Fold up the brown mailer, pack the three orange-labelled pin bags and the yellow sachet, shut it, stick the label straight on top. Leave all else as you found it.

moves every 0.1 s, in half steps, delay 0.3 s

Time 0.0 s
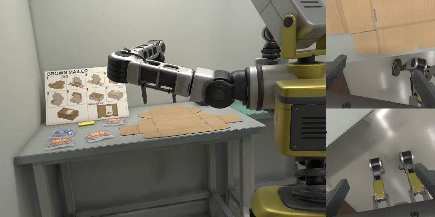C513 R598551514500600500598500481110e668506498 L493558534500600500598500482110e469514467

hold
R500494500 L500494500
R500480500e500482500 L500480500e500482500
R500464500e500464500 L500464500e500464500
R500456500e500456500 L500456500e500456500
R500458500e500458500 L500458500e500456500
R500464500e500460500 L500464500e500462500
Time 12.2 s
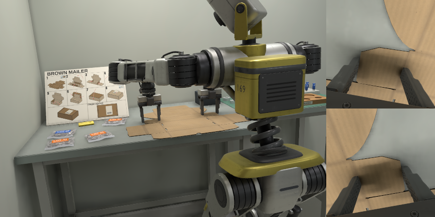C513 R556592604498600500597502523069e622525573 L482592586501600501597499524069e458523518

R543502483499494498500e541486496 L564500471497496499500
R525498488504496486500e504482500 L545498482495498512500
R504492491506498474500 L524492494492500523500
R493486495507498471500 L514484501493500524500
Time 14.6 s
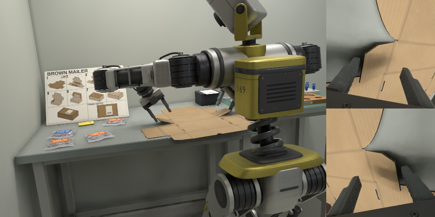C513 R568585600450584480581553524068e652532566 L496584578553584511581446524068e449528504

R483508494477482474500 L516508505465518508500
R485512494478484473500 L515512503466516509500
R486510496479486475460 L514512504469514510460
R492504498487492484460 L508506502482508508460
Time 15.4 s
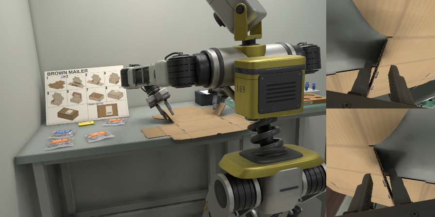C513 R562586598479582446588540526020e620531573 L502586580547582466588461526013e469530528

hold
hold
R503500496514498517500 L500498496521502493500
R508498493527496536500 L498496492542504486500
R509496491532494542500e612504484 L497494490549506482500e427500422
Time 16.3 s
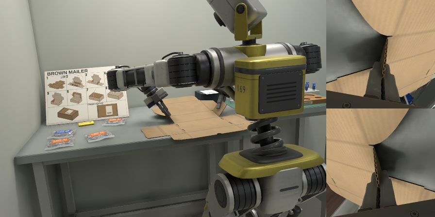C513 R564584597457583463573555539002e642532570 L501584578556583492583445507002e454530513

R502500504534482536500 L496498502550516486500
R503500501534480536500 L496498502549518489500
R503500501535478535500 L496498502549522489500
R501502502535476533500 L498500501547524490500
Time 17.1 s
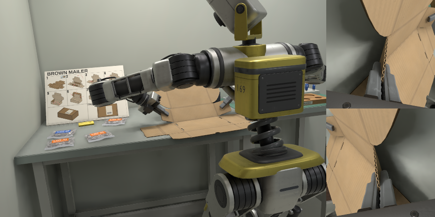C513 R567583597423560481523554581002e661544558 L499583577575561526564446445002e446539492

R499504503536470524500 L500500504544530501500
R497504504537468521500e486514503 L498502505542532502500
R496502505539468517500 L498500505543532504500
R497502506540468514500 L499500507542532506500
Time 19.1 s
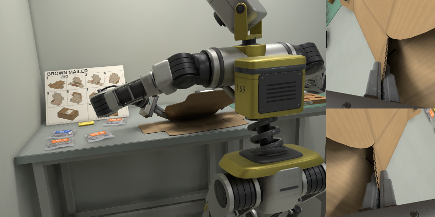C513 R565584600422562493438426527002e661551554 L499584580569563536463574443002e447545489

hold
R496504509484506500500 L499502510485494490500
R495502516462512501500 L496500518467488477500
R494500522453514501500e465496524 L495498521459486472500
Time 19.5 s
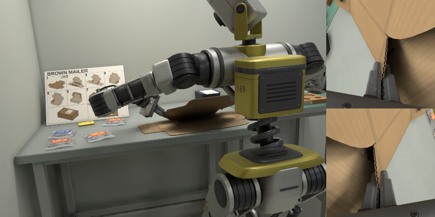C513 R565584600422562494438425524002e661551554 L499584580568563537461574446002e447545489

R495498519449514499500 L495496516458486473500
R495498519451516498500 L495498516456484474500
R494500517451518498500 L495498516456482474500
R494500517451520498500 L496498518457480476500
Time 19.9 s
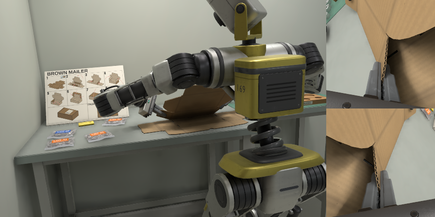C513 R565583603421558480442438552002e654551558 L497583583577558527480562424002e450547497

R494502517451522495500 L497500515458480478500e514496529
R494502517452524492500 L497500515456478479500
R495502516452524492500 L497500515455476481500
R495502516455526488500 L497500515456474483500
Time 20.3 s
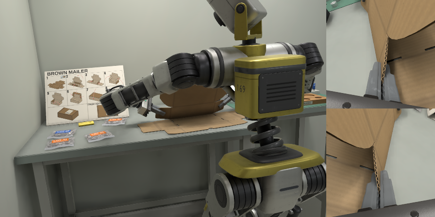C513 R564583607418550472450463578002e647551562 L496583587584551521501537407002e454547504

R494502517457526487500 L497500515457472485500
R493502516461526487500e491490509 L499500514459466488500
R493502516465526487500 L501498513464456493500
R492502518472524486500 L502498512469450497500
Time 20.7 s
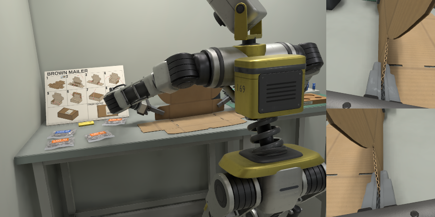C513 R563583611416545470465496593002e643551563 L495583590586546522523504403002e456547507

R492502518474524487500 L502498512470448500500e470476457
R491502516478524485500 L505500513471446505500
R491502516481524486500 L507500512473444508500
R490500515486520487500 L507500512481448511500
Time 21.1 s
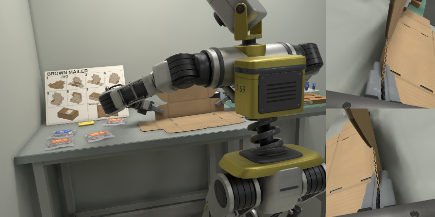C513 R562583614415546475483520596002e642549564 L494583593576550541556481419002e451545499

R492500514494518489500 L507500512486454512500e487448501
R492500514498516492500 L507500512489458513500
R492502511498514492500 L508500510491460512500
R491500512498514492500 L508502510491462512500e506486519
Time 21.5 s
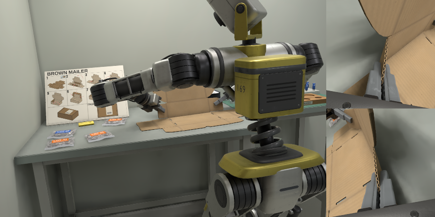C513 R561583618415550484501531595002e644548564 L495582596552562559584476451002e446535495

R492500511498514492500 L509502513490460515500e513510527
R492500511498516492500 L510502515489452517500e524522544
R493500508499516494500 L510504515490446519500e531516556
R492502507500514496500 L511504512490442519500
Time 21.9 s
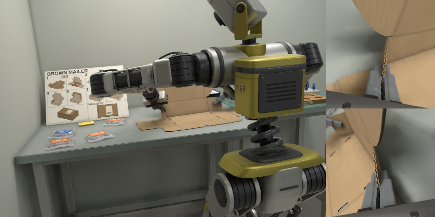C513 R560582620417555493513532594002e646547564 L496581598526569567597483480002e447531499

R495502503500510496500 L512504509488442520500
R495502503500510496500 L511506512489442522500
R495500503500512496500 L511506512491442521500
R496500505499512494500 L509506513491444521500e587500580
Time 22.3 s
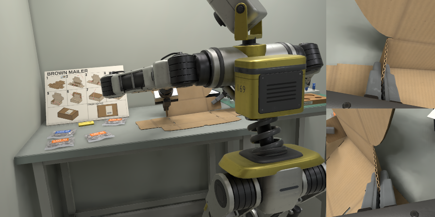C513 R559582621419558501524533591002e648545564 L499581600485575565597498524002e456534514

R496502505499512494500 L508508514491444521500e596492575
R496502502500510496500 L506508515491442521500e606494567
R496502502500510496500 L506508515491444521500
R496502502500510496500 L503508514492450518500
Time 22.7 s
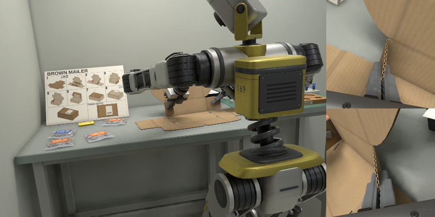C513 R559582622422562507534532588002e650543564 L501581603449573545577516562002e475534531

R496502502500508496500e504486503 L502508512494456517500
R497502504 L500506509496472509500
R497502504501504497500
R496502500504518491500 L495504498502514492500
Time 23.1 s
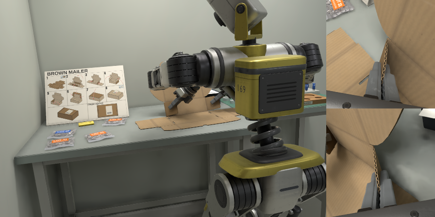C513 R558582622424564512541532586002e651541564 L503581605426565516545531584002e499535541

R493502495505534484500 L493502495505534484500
R492502493505542481500e504468507 L489502492505542481500
R491502491505542481500e490488508 L489502492505544481500
R491504491505544479500 L487502493505546479500
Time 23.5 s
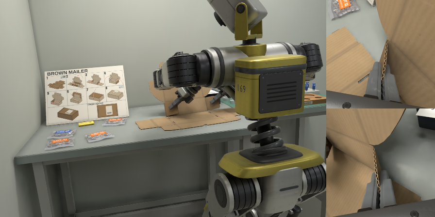C513 R558581621431569524555527579002e652537565 L503581605430568523553528580002e493535540

R488504491504548477500 L485504494506548478500
R486504492504550477500 L485504494505550477500
R485504494504550477500 L484504495505550477500
R484506495505550477500 L484506495505550477500
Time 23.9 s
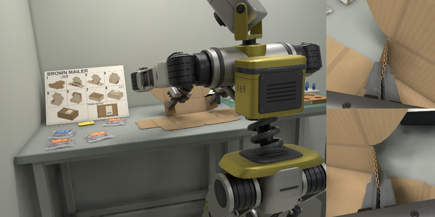C513 R556581620455575548582513555002e648534567 L501581603454575548581514557002e472534530

R484506495505552477500 L482508496504550477500
R482506496504552477500 L483508498504552477500
R483508498505550479500e387492503 L483510498504552477500
R484508500505550479500e391486494 L484510500505550479500
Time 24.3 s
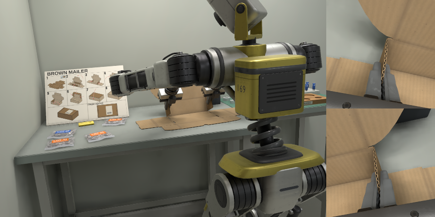C513 R554580619492577563598495518002e629535572 L499580602490577563598496520002e456534514

R485508502505548481500e388496484 L485510502503546480500
R485508502504544482500e396504473 L486510503502544483500
R488508502503538485500e405504468 L488510502503538485500
R489508501504534486500 L489510504503532489500
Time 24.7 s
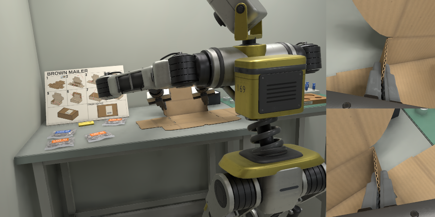C513 R551581619530572563595479479002e604533570 L496581602529572563596479481002e449534503

R489508501503530489500 L489510504503530489500
R491508500502522492500 L493508504501522493500
R495506498 L496506502499510498500
R498504496498494505500 L498506501499500503500
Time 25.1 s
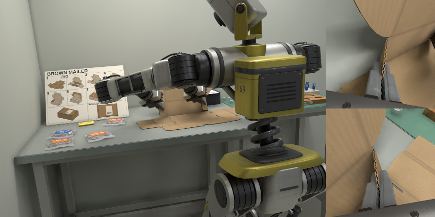C513 R549581619554565553583469453002e584534562 L493581602553565554584469455002e450538502

R502504495497480511500 L500506500498494505500
R504504495499472514500 L499506498499492507500
R506504494498466517500 L501506497501492506500
R507504496497458520500 L501506497501492506500
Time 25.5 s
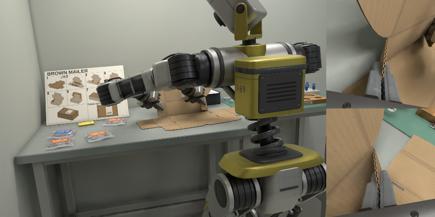C513 R549581619552565555584470455002e586534563 L493581603555564554582469452002e450539503

R510504497495450521500 L501506497500490509500
R511506496496448523500 L501506497500488509500
R511506496498448522500 L503506496502488508500
R511506499497448520500 L503506496502488508500
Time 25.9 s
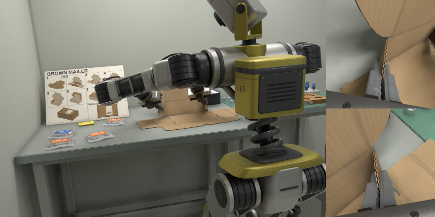C513 R551581618524571566597483484002e609533571 L494581602548565559587474458002e449537501

R511506499496450518500 L504508495500484509500
R509506500500454516500 L507508496500474512500
R507506501501460513500 L509508495499466514500
R507508501501462513500 L513510495499460514500
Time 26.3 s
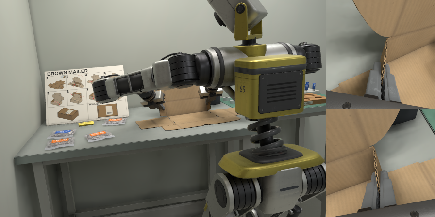C513 R554580618486572568597498522002e633534571 L494581601537565566592480467002e448535499

R507508501501464511526 L513508495499456514526
R504506500499476507500 L510508497499470510500e518512529
R503502501499492503500 L503502501499488503500
L498498501
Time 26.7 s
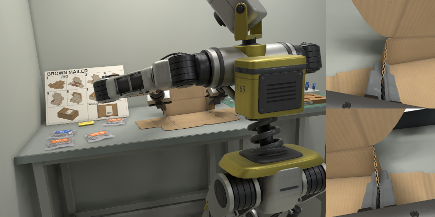C513 R556581618460567562587506550020e647535567 L497581600508567574600491497014e449538502

hold
hold
hold
hold
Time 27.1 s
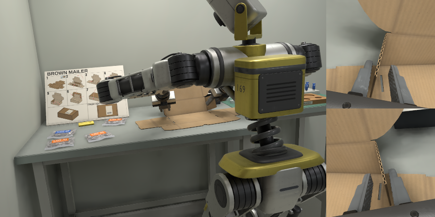C513 R556581618457567560585508553028e649535567 L497582600504567574600492502028e450538503

R520468478 L499468469
R536440457501494497504e547464486 L498440442499504503504
R534448458505478493500e549460482 L498446446500520509500
R523476471507462487505e544468480 L497474465499538514507
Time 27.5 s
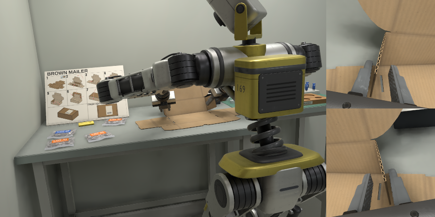C513 R557579616457567560585508553028e651534566 L497579598504567574600492502028e449536502

R517494481509450484500e539470480 L496494477499552519500
R516498484511442483505e532470483 L497500479500558521505
R516502487511440483500e526470485 L496502480501558522500
R516502487513442482505 L496500480501558522505
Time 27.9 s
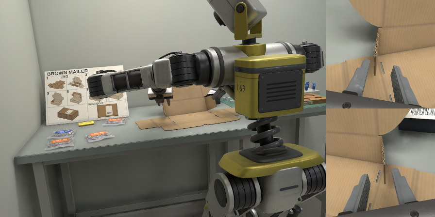C513 R563572609448568551569498573037e661526562 L496572589516568571597502477036e444529492

R516502484513442482500 L495502478499560523500
R516502484513440482504 L495502478501560522505
R518504483513440482500 L494504476501560522500
R518502483513440482505 L492504477499560523505
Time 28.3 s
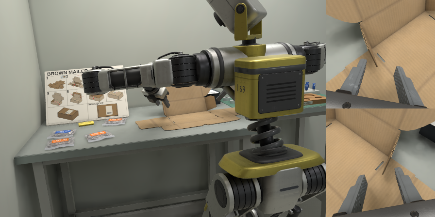C513 R567572606439572532529483594047e666521559 L495572584533573560576517437046e442526488

R519504485512440480500 L492502477499560523500
R519504485512440480505 L494504476501560522504
R521504484513440482500 L491504475501560522500
R520504482513440482504 L491506475501558522504
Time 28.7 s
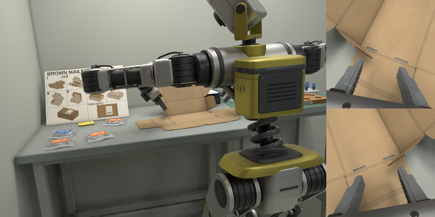C513 R571573602440579511483473595056e666521559 L494573579544579542538527411056e443525489

R519508480514442481500e483488514 L495506475501558522500e506488524
R518510479514442481503 L497510474502558524503
R514512476515442482500 L502512471503558526500
R511516474517442481500 L506516469503558526500
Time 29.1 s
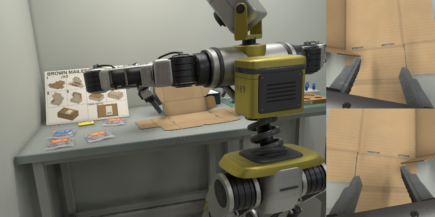C513 R575574598451587494440471574065e662520561 L492574573544587523491530405064e444524493

R508518468519442480500 L509518467505556525500
R506520465519444480500 L512520468505556525500
R504522461519444480500e484492509 L518524467506556527500
R502526462520444482500e482490510 L521526468507556526500
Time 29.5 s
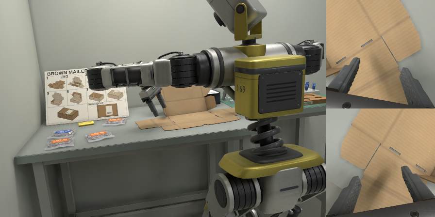C513 R578577592468594488411474536068e658519564 L493577567533594508446526420067e445524497

R499526462518446483500e480492509 L521526468507554526500
R499526464516452484500 L519526471506550524500e506498515
R499528473514462488500 L513530479505538518500
R500530484510474492500 L511530487504524511500
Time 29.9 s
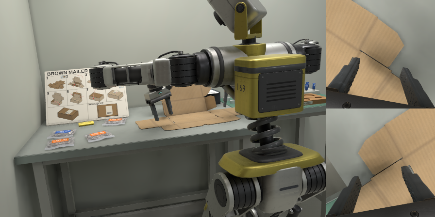C513 R579582584486599492401485492068e654517566 L498582560516599502414515452067e447524500

R500540491504488495500 L506538490499512507500
R499536498 L501534497
R500522500 L500522500
hold
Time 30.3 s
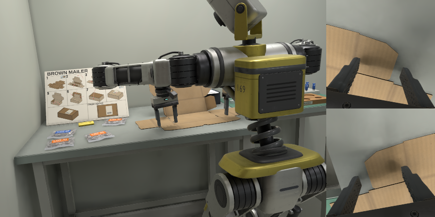C513 R578590580494600498404493471068e651518568 L500589556506600502404506471067e448525503

R500504500500500500500
hold
R499504498 L503502501
R492504498 L508502502
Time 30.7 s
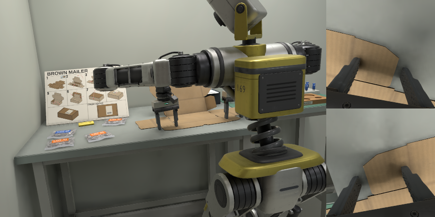C513 R578592580494600498404494471068e650519568 L500592556505600502404506472068e448526503

R485504494500500500500 L515502506500500500500
R478504494500500500500 L517502506
R478504494 L516502505500500500500
L511502503
